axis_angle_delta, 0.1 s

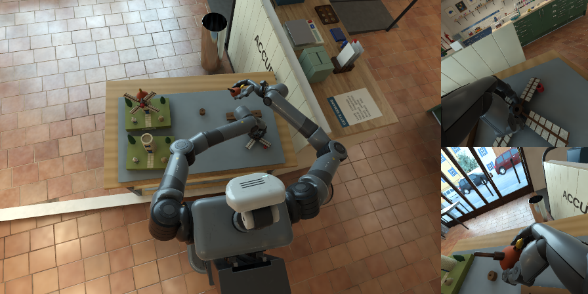R 669 -142 175, -6 85 -53, 96 -10 -27, 50, tips 17 12 124, 26 79 125, 6 79 125, -14 42 56. L 486 -246 27, -20 0 -98, -21 98 5, 19, tips 17 -22 123, 26 -71 125, 6 -44 75, -13 -41 66. Base. Camera 32 136 1184, 33 -14 -93, -15 -98 10

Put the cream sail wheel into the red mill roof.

right position: 0.0 0.0 0.0; gripper: 3.6; thumb: 0.3 2.8 -0.5; index: -0.1 -1.4 -0.2; middle: 0.0 -1.3 -0.3; ring: 0.0 0.0 0.0
left position: 0.0 0.0 0.0; gripper: 1.3; thumb: 0.0 -0.4 0.0; index: 0.0 0.5 0.0; middle: 0.0 0.0 0.0; ring: 0.0 0.0 0.0
base: 0.0 0.0 0.0
